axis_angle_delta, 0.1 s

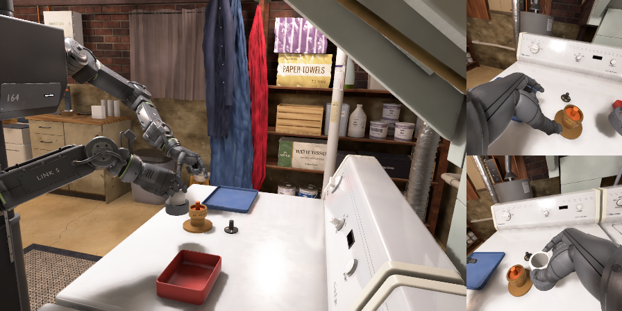R 501 4 150, 21 73 -65, 96 -27 0, 22, tips 12 15 104, 12 63 105, 5 38 52, -8 36 47, -18 35 43. L 490 184 125, 34 -65 -68, -89 -45 -1, 48, tips 13 2 105, 13 -80 106, 5 -37 62, -9 -34 55, -18 -32 50. Base. Camera 766 -728 424, -16 96 -23, 98 17 3

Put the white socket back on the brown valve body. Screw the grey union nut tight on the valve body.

right position: 1.1 3.8 0.3; gripper: 0.7; thumb: 0.2 1.9 -0.4; index: 0.2 -1.9 -0.5; middle: 0.0 0.0 0.1; ring: 0.0 0.0 0.0; little: 0.0 0.0 0.0
left position: 0.0 0.0 0.0; gripper: 4.8; thumb: 0.0 0.0 0.0; index: 0.0 0.0 0.0; middle: 0.0 0.1 0.1; ring: 0.0 0.1 0.0; little: 0.1 0.0 -0.1
base: 0.0 0.0 0.0
